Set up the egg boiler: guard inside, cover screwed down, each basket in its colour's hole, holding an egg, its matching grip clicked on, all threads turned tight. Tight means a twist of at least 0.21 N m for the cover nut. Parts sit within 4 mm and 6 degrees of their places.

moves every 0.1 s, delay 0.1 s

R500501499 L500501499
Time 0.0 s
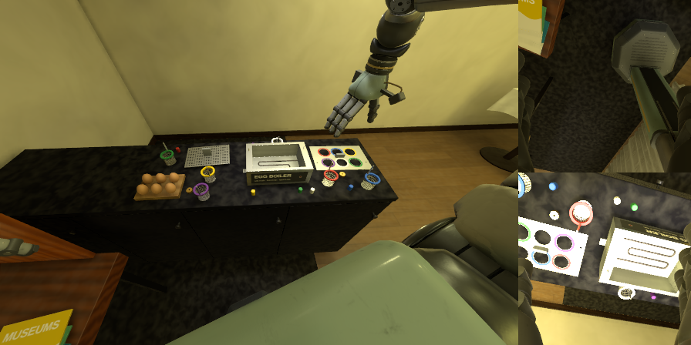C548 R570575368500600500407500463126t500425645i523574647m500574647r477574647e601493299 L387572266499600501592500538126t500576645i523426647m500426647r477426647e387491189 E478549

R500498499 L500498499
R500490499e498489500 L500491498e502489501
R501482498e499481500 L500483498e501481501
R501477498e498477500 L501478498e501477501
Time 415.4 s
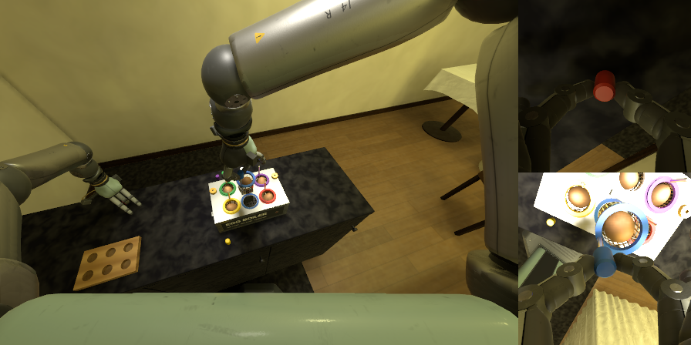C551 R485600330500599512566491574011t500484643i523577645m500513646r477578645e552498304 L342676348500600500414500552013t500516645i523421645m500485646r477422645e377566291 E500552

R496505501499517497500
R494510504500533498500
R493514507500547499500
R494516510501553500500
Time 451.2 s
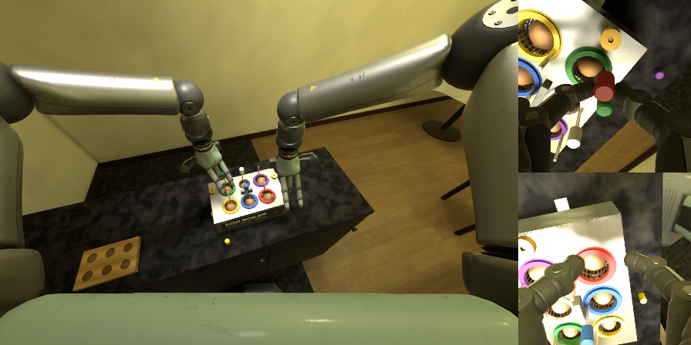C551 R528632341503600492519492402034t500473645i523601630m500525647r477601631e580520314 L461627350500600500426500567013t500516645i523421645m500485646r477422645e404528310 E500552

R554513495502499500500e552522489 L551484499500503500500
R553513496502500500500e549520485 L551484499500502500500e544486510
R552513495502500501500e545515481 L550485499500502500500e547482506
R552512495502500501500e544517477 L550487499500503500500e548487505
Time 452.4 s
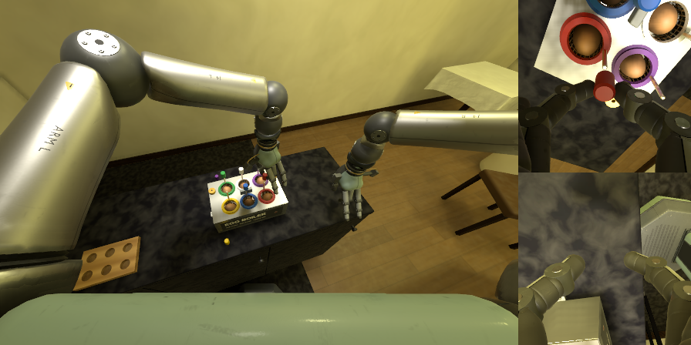C551 R574643338500600500520500402034t500473645i523601630m500525647r477601631e622537294 L504627350500600500432500573013t500516645i523421645m500485646r477422645e443528319 E500552

R500501499 L499500499
hold
hold
R498500499 L498501499
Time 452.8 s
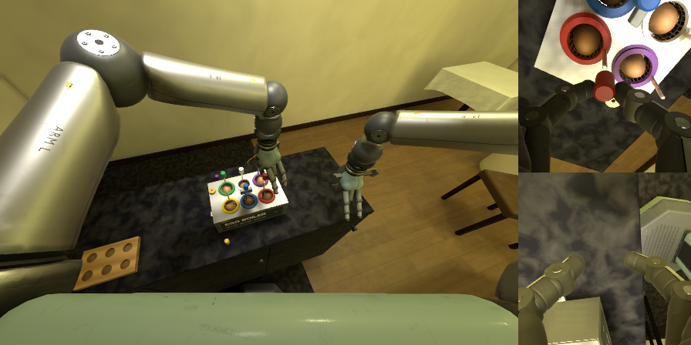C551 R575643339500600500519500402034t500473645i523601630m500525647r477601631e621538294 L504627350500600500432500573013t500516645i523421645m500485646r477422645e443528319 E500552

R497500500 L496501499
L496501499
R498501499
hold
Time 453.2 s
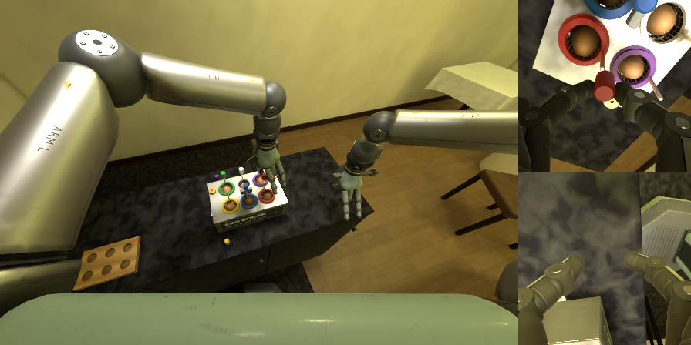C551 R574643339500600500519500402034t500473645i523601630m500525647r477601631e621538295 L504627351500600500432500573013t500516645i523421645m500485646r477422645e442528319 E500552

hold
L500507499497500499500
L500513499495500498500
L499514499496500498500
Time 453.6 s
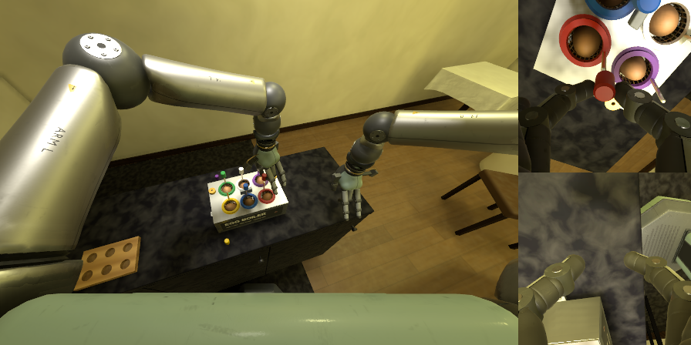C551 R574643339500600500519500402034t500473645i523601630m500525647r477601631e621538295 L504630351501600496432504573013t500516645i523421645m500485646r477422645e442530320 E500552

L499511500
L499509499
L499507498
L499505498
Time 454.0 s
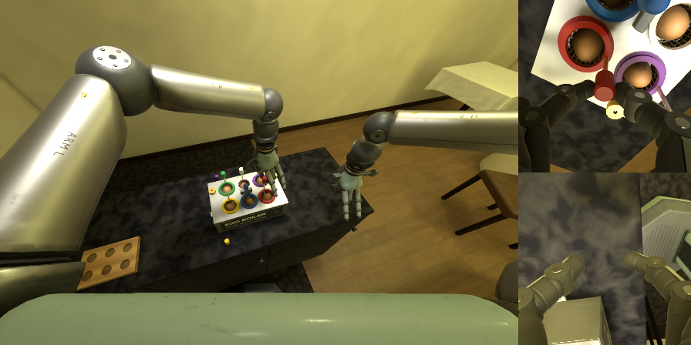C551 R574643339500600500519500402034t500473645i523601630m500525647r477601631e621538294 L504634351502600495432505573013t500516645i523421645m500485646r477422645e443533320 E500552

L499502499
hold
hold
R499500499 L500501499t500484493i500500499m500524489r500498499
L501503500t500474486i500498499m500538477r500497498
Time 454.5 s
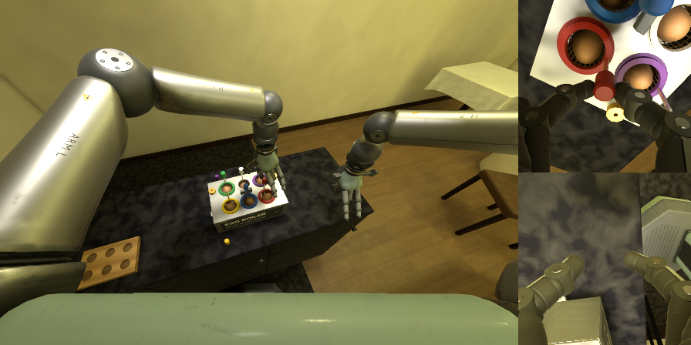C551 R574643339500600500519500402034t500473645i523601630m500525647r477601631e621538295 L504635351502600495432505573013t500516645i523421645m500485646r477422645e443534320 E500552

L500506500t500467479i500498499m500546466r500498499
L499508499i500499500m500546466
L499509499i500502501r500501501
L499512499t500469482m500547466r500502501
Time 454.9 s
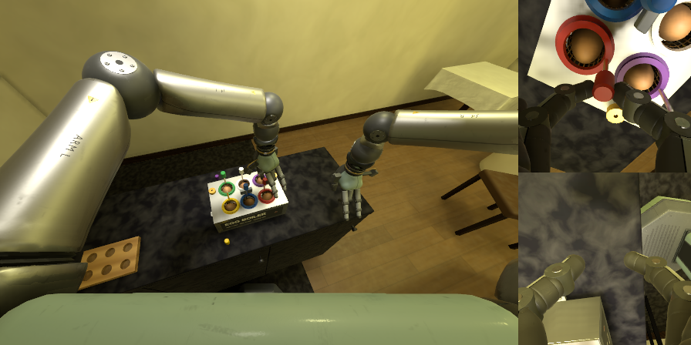C551 R574643339500600500519500402034t500473645i523601630m500525647r477601631e621538295 L505636351502600495432505573011t500514643i523420644m500485646r477420644e444535321 E500552

L499515500
L499517500
L499517500
L499515499
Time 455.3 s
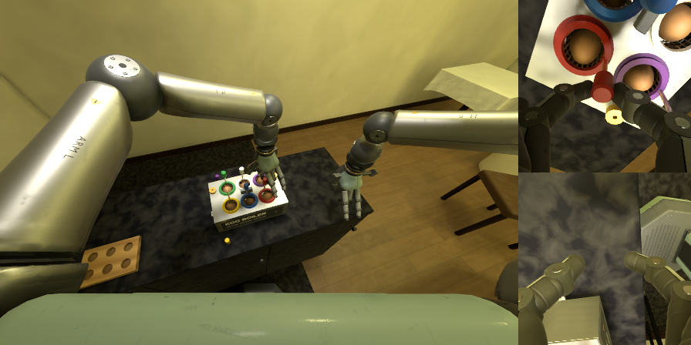C551 R575643340500600500519500402034t500473645i523601630m500525647r477601631e621538296 L505637353503600496432505573010t500513643i523421645m500485645r477422645e444536322 E500552

L500509498
L500502497
L500501497
L500501497
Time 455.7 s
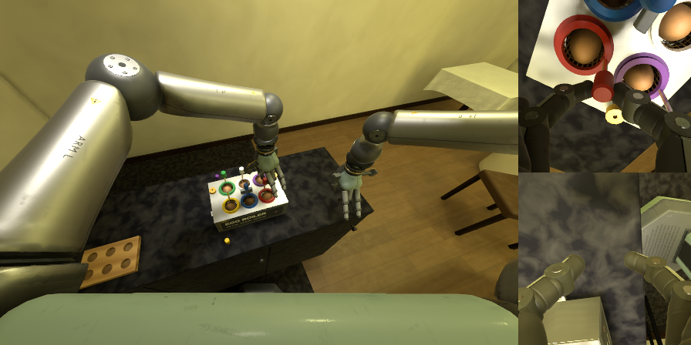C551 R574643339500600500519500402034t500473645i523601630m500525647r477601631e621538295 L505636352502600495432505573011t500514643i523421645m500485646r477422645e444535321 E500552

hold
hold
hold
hold
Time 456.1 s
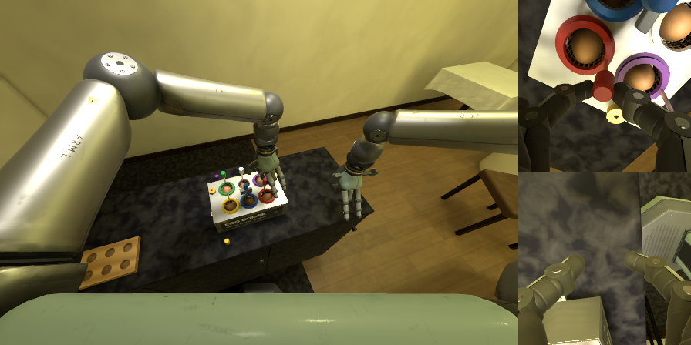C551 R574643339500600500519500402034t500473645i523601630m500525647r477601631e621538295 L505636351502600495432505573011t500514643i523421645m500485646r477422645e444535321 E500552

L499500499499502499500
L499498500498504497500
L499495500497504496500
L498493499497504497500
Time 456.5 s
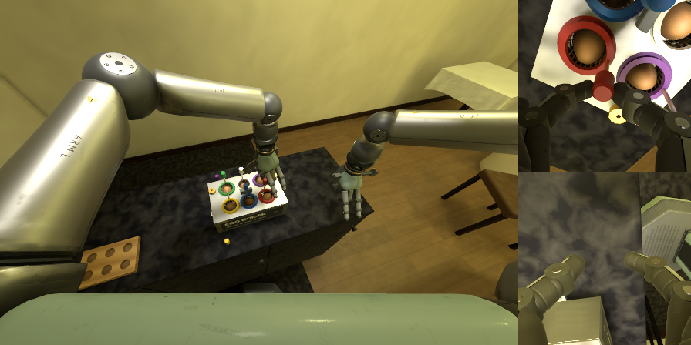C551 R574643339500600500519500402034t500473645i523601630m500525647r477601631e621538294 L505635351504600493435509576011t500514643i523421645m500485646r477422645e442535320 E500552

L498489499498504498500
L499485499499503498500e499487497
L499484498
L499486498
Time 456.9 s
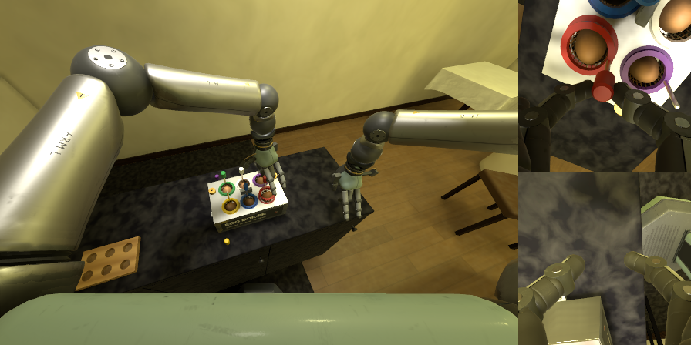C551 R574643339500600500519500402034t500473645i523601630m500525647r477601631e621538294 L505630351507599490439513578011t500514643i523421645m500485646r477422645e441530319 E500552

L499491499
hold
hold
L498498499500499500500
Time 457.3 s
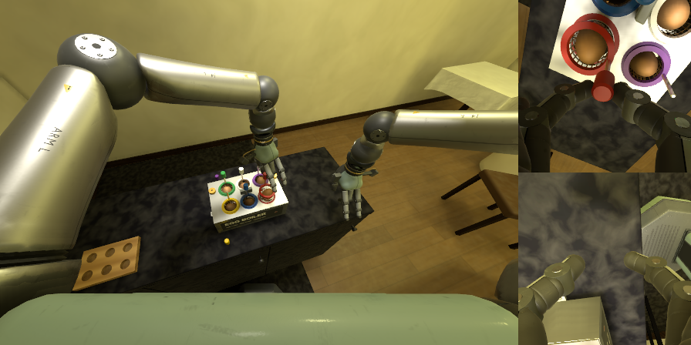C551 R574643339500600500519500402034t500473645i523601630m500525647r477601631e621538294 L505627351507599490439513578011t500514643i523421645m500485646r477422645e440529319 E500552

L498496498500498500500
L498495498
L497495498501499500500i500501500m500547465
L498495498
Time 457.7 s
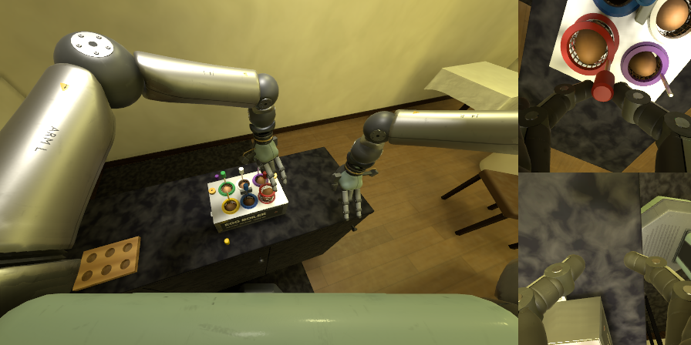C551 R574643339500600500519500402034t500473645i523601630m500525647r477601631e621538294 L504625351507599490438512577011t500514643i523421645m500485646r477422645e439528319 E500552

L499496499
L499497499
hold
hold
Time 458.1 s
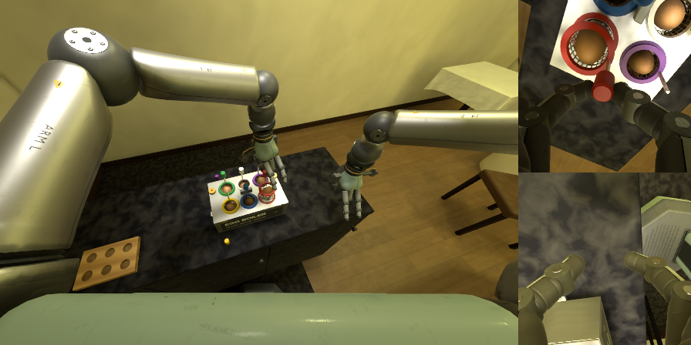C551 R574643339500600500519500402034t500473645i523601630m500525647r477601631e621538294 L504623351507599491437512577011t500514643i523423645m500485646r477422645e439527318 E500552

hold
hold
hold
L500496499500501500500
L500491499500502500500
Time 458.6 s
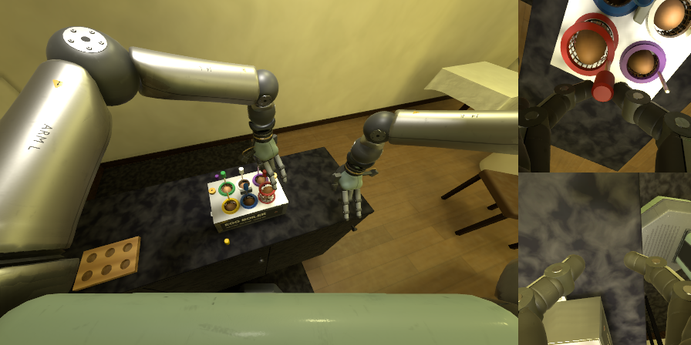C551 R574643339500600500519500402034t500473645i523601630m500525647r477601631e621538294 L504622351507599491438512577011t500514643i523422645m500485646r477422645e439527318 E500552

L500484498500505500500
L501479499500507500500
L501476499500508500500
L501476499500508500500
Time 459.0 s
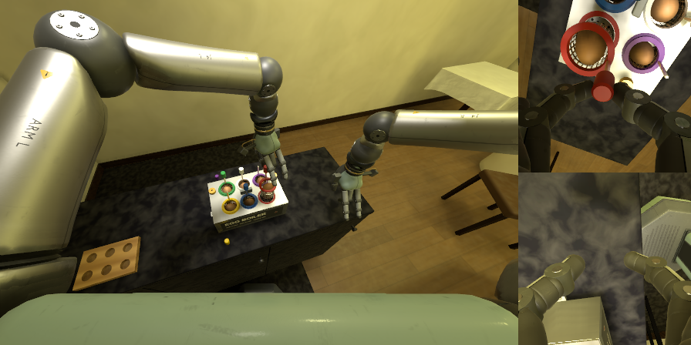C551 R574643339500600500519500402034t500473645i523601630m500525647r477601631e621538294 L505614351506599490445512583011t500514643i523422645m500485646r477422645e441521317 E500552

L501476499499509500500
L501477499499509500500
L501476499500508500500
L500479499501507498500
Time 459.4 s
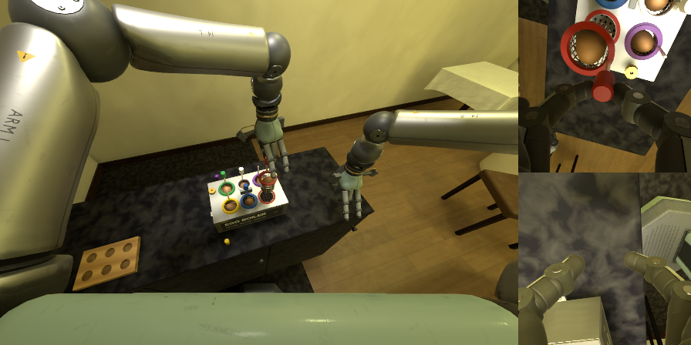C551 R574643339500600500519500402034t500473645i523601630m500525647r477601631e621538294 L506603351505599489457512589011t500514643i523422645m500485646r477422645e444515314 E500552

L498486499504505488500
L496495500508502477500e432510501
L493498501510500472500e419521497
L492498501510500470500e421530492
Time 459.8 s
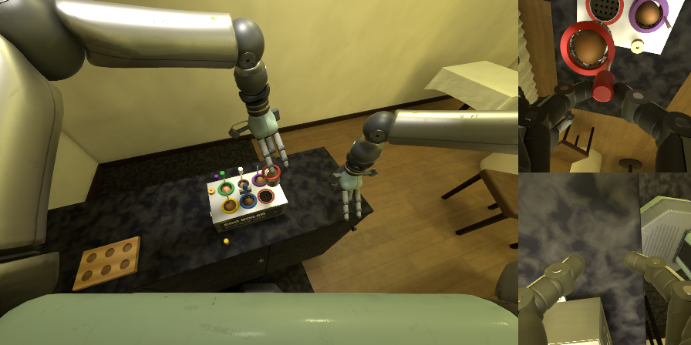C551 R574643339500600500519500402034t500473645i523601630m500525647r477601631e621538295 L506599352531595499464513592011t500514643i523422645m500485646r477422645e420518313 E500552

L495499501510500470500
L498499501510500471500
L498499500510500471500
L497499500510500470500
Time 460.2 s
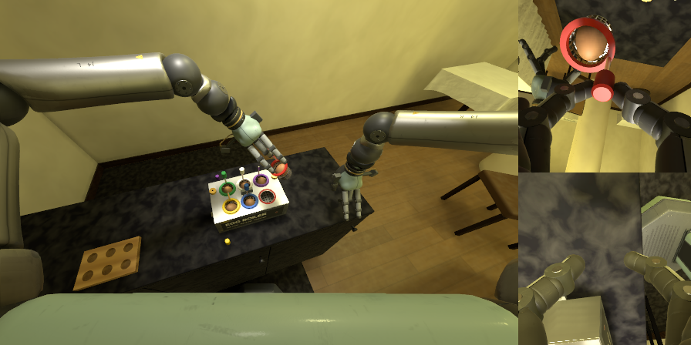C551 R575643339500600500519500402034t500473645i523601630m500525647r477601631e622538294 L505598354568572512470512595011t500514643i523422645m500485646r477422645e392536305 E500552

L496500501509500470500
L495500501509500471500e469544478
L495501500510500472500e478541479
L496501499509500473500e486541483
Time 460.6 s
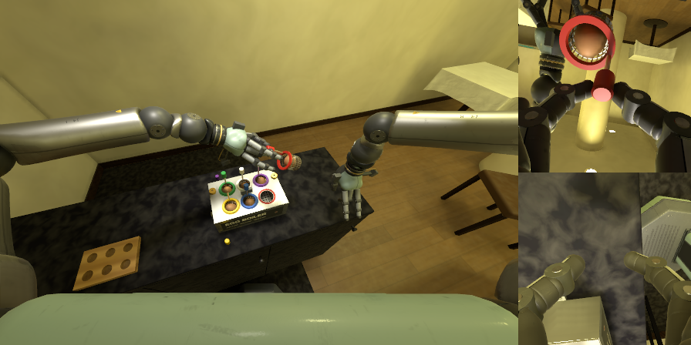C551 R575643339500600500519500402034t500473645i523601630m500525647r477601631e622538295 L504597355591535521474510596011t500514643i523422645m500485646r477422645e378555295 E500552

L498500499506500483500e495525492
hold
hold
hold
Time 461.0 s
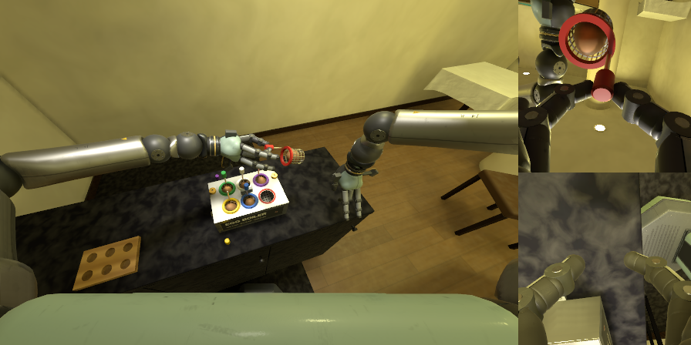C551 R575643339500600500519500402034t500473645i523601630m500525647r477601631e622538295 L503597355595521522476508597011t500514643i523422645m500485646r477422645e376561293 E500552

hold
hold
hold
L500500498
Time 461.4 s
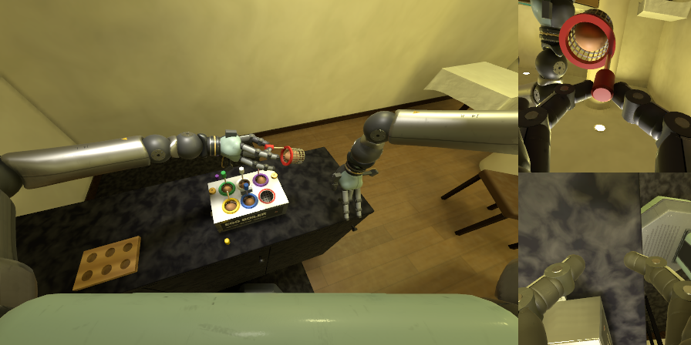C551 R575643339500600500519500402034t500473645i523601630m500525647r477601631e622538295 L504597355595521522476508597011t500514643i523422645m500485646r477422645e376561293 E500552

hold
hold
hold
L499501498502500495500
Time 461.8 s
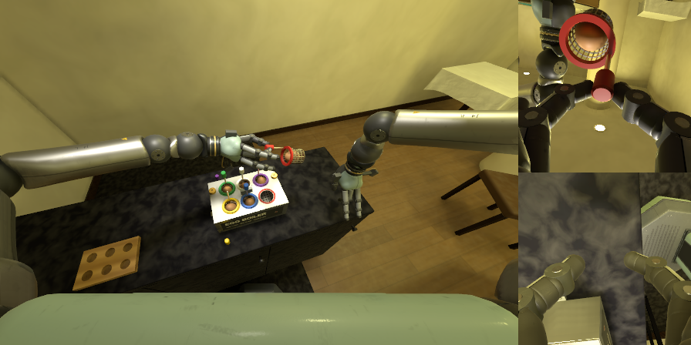C551 R574643339500600500519500402034t500473645i523601630m500525647r477601631e622538295 L504596355595521522476508597011t500514643i523422645m500485646r477422645e376561293 E500552

L499501498503500490500
L499501498503500489500
L499501499503500491500
L499501498503500491500
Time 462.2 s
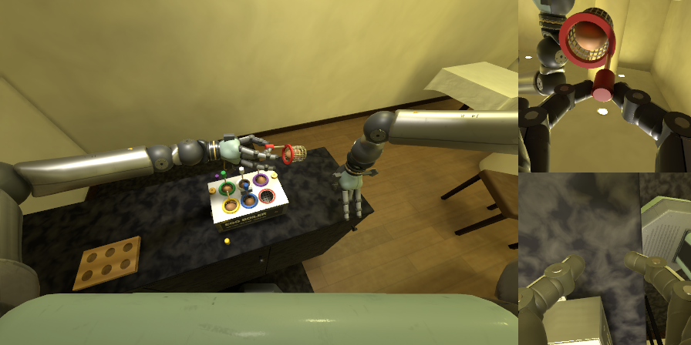C551 R575643339500600500519500402034t500473645i523601630m500525647r477601631e622538295 L504597355597507523477507597011t500514643i523422645m500485646r477422645e376568291 E500552

L499500499503499491500
L499500498503500491500
L499500498507500493500
L500496496523498503500
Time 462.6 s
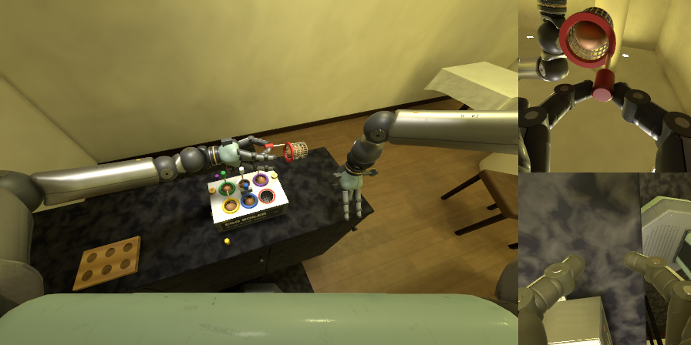C551 R575643339500600500519500402034t500473645i523601630m500525647r477601631e622538295 L503596355597494523477502597011t500514643i523422645m500485646r477422645e377573291 E500552

L501491492539497513500e496480502
L503489489546497518500e494472502
L504491487548497521500e495473501
L505494487548498522500e496478500
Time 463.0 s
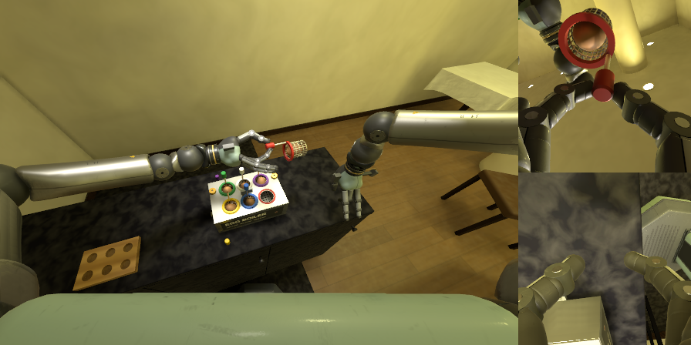C551 R575643339500600500519500402034t500473645i523601630m500525647r477601631e622538295 L504592351596504526482438576011t500514643i523422645m500485646r477422645e375564291 E500552

L505496487548499521500e498480501
L506499486547500521500
L505501487541501519500
L501501497507500505500
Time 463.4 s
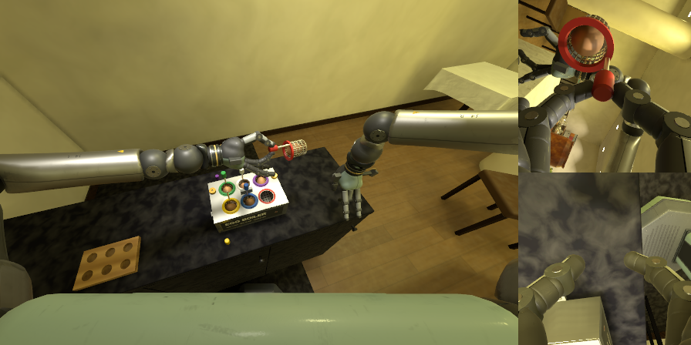C551 R575643339500600500519500402034t500473645i523601630m500525647r477601631e622538295 L507592346593515533509402519011t500514643i523422645m500485646r477422645e374557291 E500552

L496499507471499489500
L494501512455499481500e501508501
L493504513451500479500e503513502
L494506511451500479500e505519502
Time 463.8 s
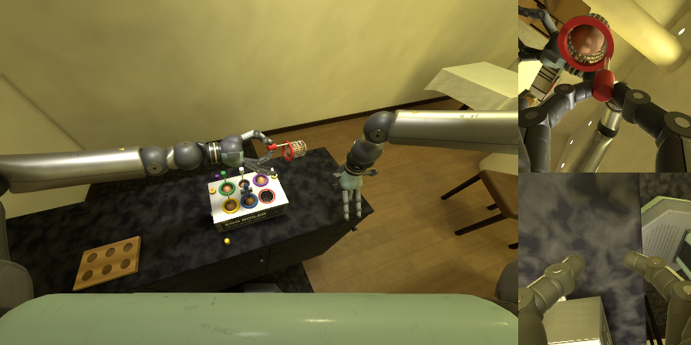C551 R575643339500600500519500402034t500473645i523601630m500525647r477601631e622538295 L505592350596510527488428568011t500514643i523422645m500485646r477422645e375561291 E500552

L495508509452501479500e506522502
L497511507452501479500
L498512506451501481500
L498513504451502483500
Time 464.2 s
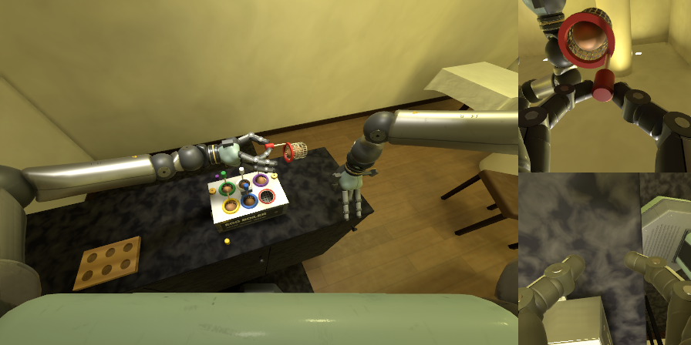C551 R575643339500600500519500402034t500473645i523601630m500525647r477601631e622538295 L503596354597497523477498597011t500514643i523422645m500485646r477422645e377571291 E500552

L499514502450502484500m500548464e505520498
L500515498450501485500e504519496
L501514495450500486500e502517494
L502513493450500486500
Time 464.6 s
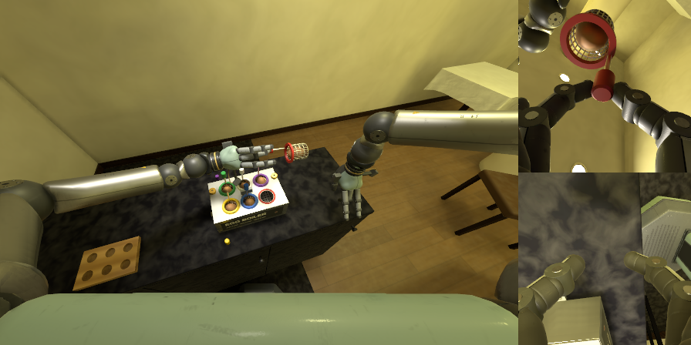C551 R575643339500600500519500402034t500473645i523601630m500525647r477601631e622538294 L503602354596492526487570570011t500514643i523422645m500485646r477422645e378580289 E500552

L502510492457499488500
L500502497491500498500
L498493503529501508500
L498489506546500512500e501483511
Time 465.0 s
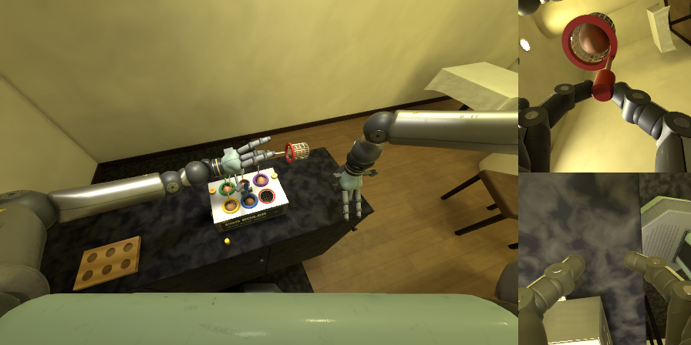C551 R575643339500600500519500402034t500473645i523601630m500525647r477601631e622538295 L503603354596493527489580559011t500514643i523422645m500485646r477422645e378582288 E500552

L499488504548500513500e501481511
L499487501549499514500e499480508
L499487497547499514500e498479506
L500487494546499515500e496477504
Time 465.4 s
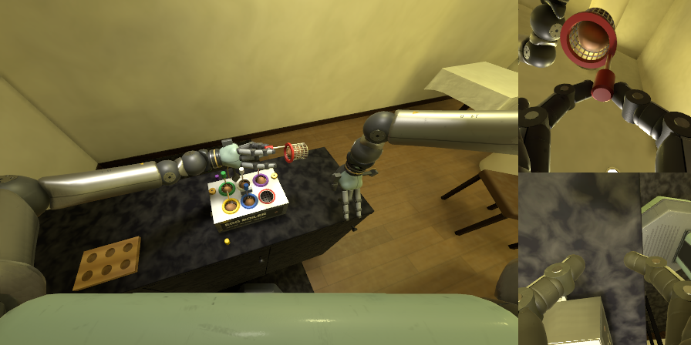C551 R574643339500600500519500402034t500473645i523601630m500525647r477601631e622538294 L503598355597496523478517596011t500514643i523422645m500485646r477422645e377573291 E500552

L501487492547499517500e496476503
L503489491548499519500e497475503
L504492490546500519500
L505493488546501521500
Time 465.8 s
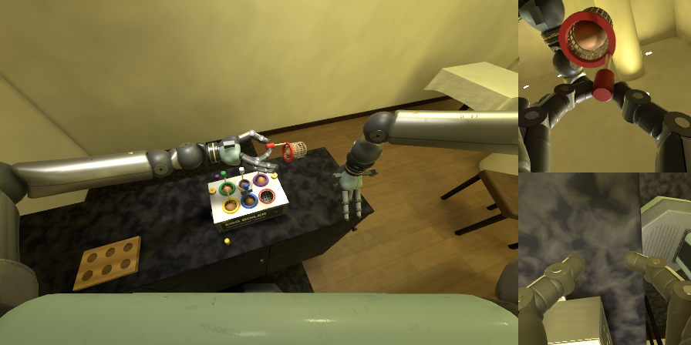C551 R575643339500600500519500402034t500473645i523601630m500525647r477601631e622538295 L505593352596508525483444581011t500514643i523422645m500485646r477422645e375563291 E500552

L505495487545501521500
L505498486546502521500e500479502
L506500485546503521500
L505503486546504519500
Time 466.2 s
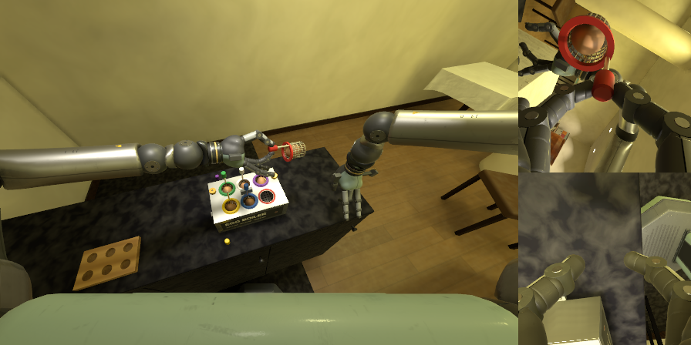C551 R575643339500600500519500402034t500473645i523601630m500525647r477601631e622538295 L507592346592520532512404526011t500514643i523422645m500485646r477422645e375555292 E500552

L504506487546505517500
L503508488547505516500e502502502
L502510489549505516500e503505503
L501512491549504514500e503512503
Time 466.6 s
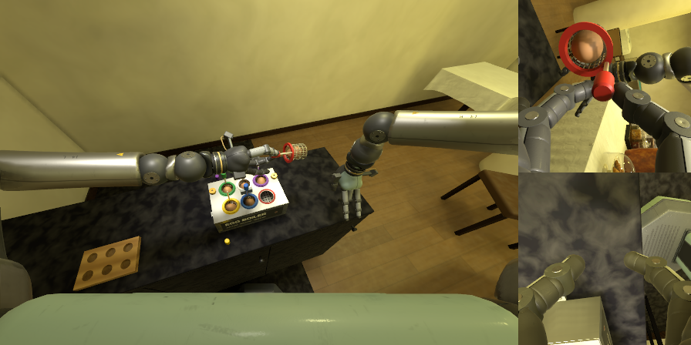C551 R575643339500600500519500402034t500473645i523601630m500525647r477601631e622538295 L508595342590519540537417457011t500514643i523422645m500485646r477422645e375556292 E500552

L500512493545504512500
L500508496528502508500
hold
L500501498502500500500
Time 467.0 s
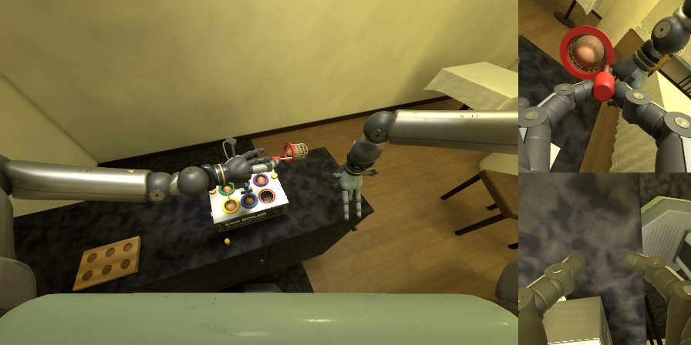C551 R575643339500600500519500402034t500473645i523601630m500525647r477601631e622538295 L509598341589513544544448427011t500514643i523422645m500485646r477422645e376560293 E500552

hold
hold
hold
L500500499496501510500
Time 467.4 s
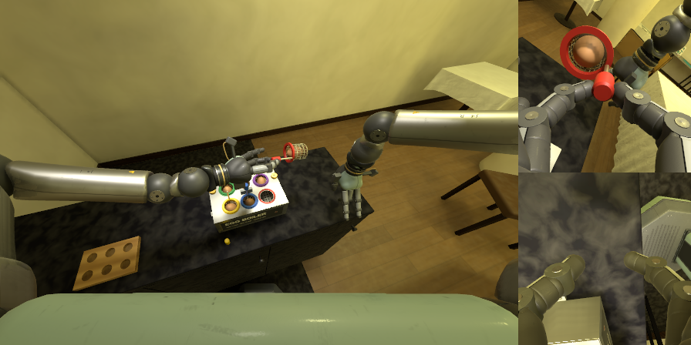C551 R574643339500600500519500402034t500473645i523601630m500525647r477601631e622538295 L509598340589513544544448427011t500514643i523422645m500485646r477422645e376560293 E500552

L501500499493501521500
L502499498492500525500
L502500497491500527500e525438517
L502500497491500528500
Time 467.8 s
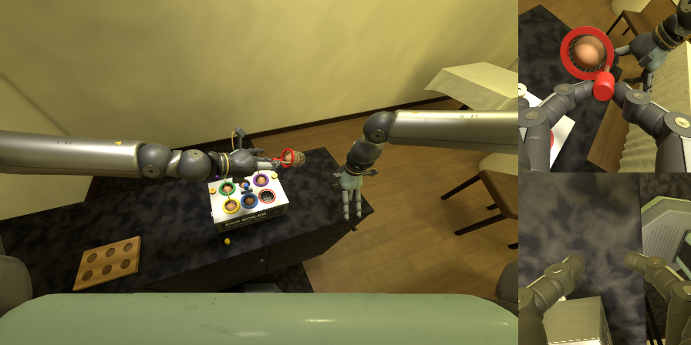C551 R575643339501600500519500402034t500473645i523601630m500525647r477601631e622538295 L510599340579547539560457432011t500514643i523422645m500485646r477422645e382539298 E500552

L502500498491500528500
L502501497490500528500
L501501497490499528500
L501499497491499529500e566452507
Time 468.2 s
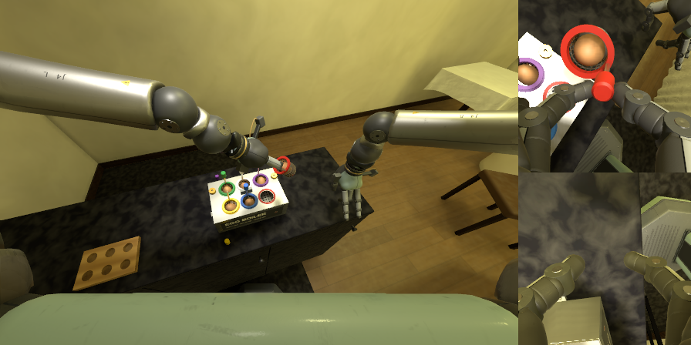C551 R574643339500600500519500402034t500473645i523601630m500525647r477601631e621538295 L510599339552580529574475438011t500514643i523422645m500485646r477422645e403515305 E500552

L501500496491500527500
L501500496494500516500
L500500498498500506500
hold
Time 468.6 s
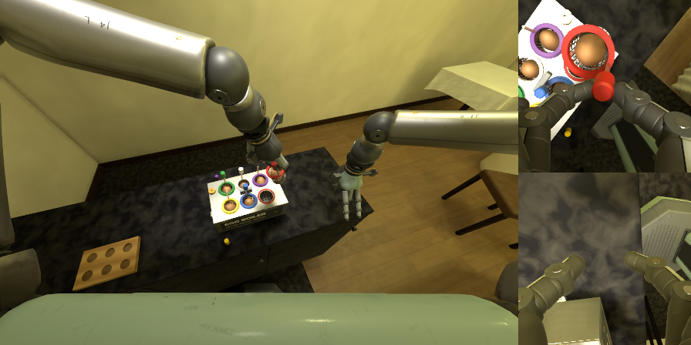C551 R574643339500600500519500402034t500473645i523601630m500525647r477601631e620538295 L510599338529593521579489440011t500514643i523422645m500485646r477422645e420505306 E500552

hold
hold
hold
L501501498
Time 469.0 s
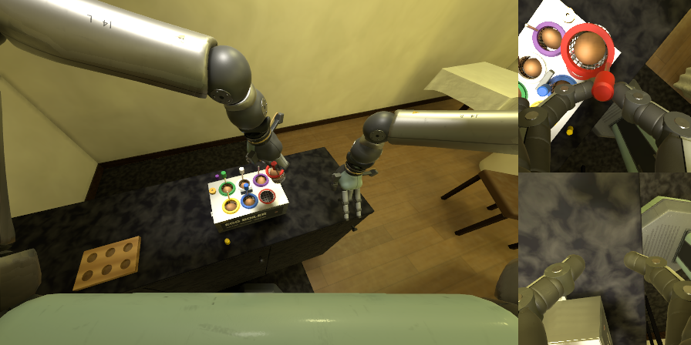C551 R574643339500600500519500402034t500473645i523601630m500525647r477601631e622538295 L510599338529593521579489439011t500514643i523422645m500485646r477422645e421505306 E500552

L501502499
hold
L498500499
hold
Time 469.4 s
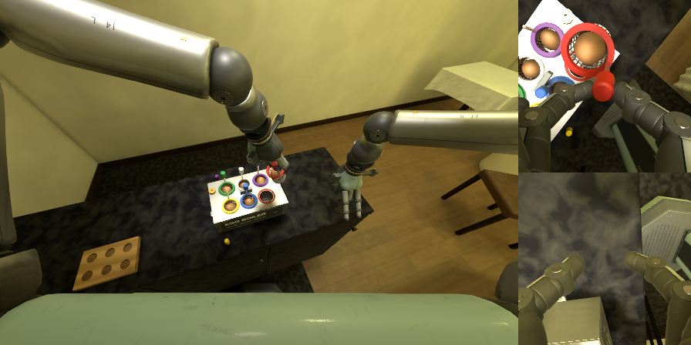C551 R574643339500600500519500402034t500473645i523601630m500525647r477601631e621538295 L510599338529593521579489439011t500514643i523422645m500485646r477422645e421505306 E500552

hold
hold
L500501498499499507500
L501501497497498514500
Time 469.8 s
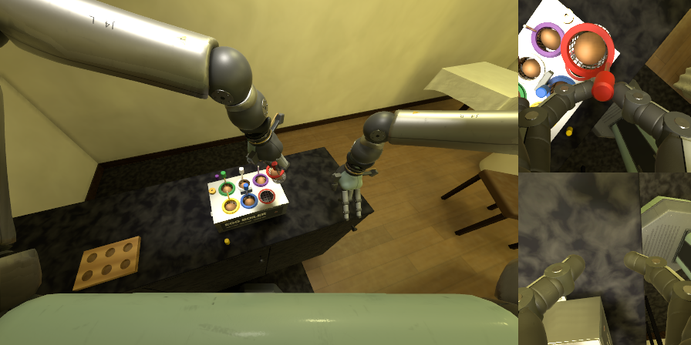C551 R575643339501600500519500402034t500473645i523601630m500525647r477601631e622538295 L511599338525594521580492440011t500514643i523422645m500485646r477422645e425504306 E500552

L502501496496498516500
L502501497496499515500
L500500498496500512500
L499500497497500509500
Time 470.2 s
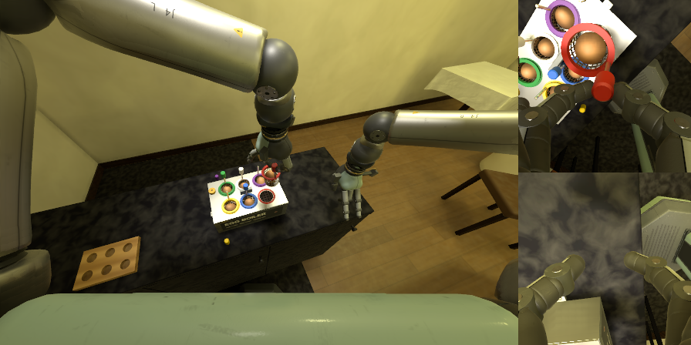C551 R574643339500600500519500402034t500473645i523601630m500525647r477601631e621538295 L511600337504599514581506441011t500514643i523422645m500485646r477422645e441500306 E500552

L498500497498500508500
L499501498498498507500
L501502500498490505500
L504505502499480503500
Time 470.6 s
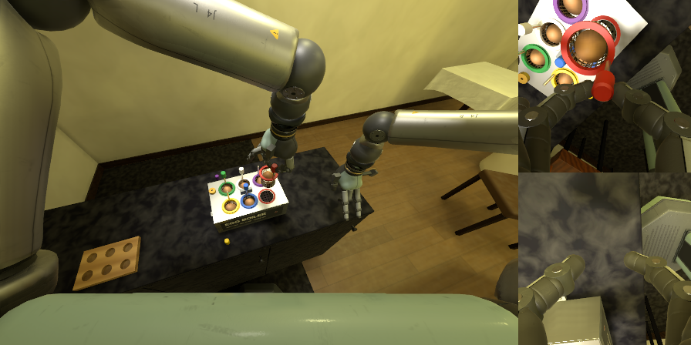C551 R574643339500600500519500402034t500473645i523601630m500525647r477601631e621538295 L511600337493599510584512446011t500514643i523422645m500485646r477422645e451500305 E500552

L507508506500467502500
L508510509500457501500
L506511510500453500500e520518507
L503511511501452500500e518513503
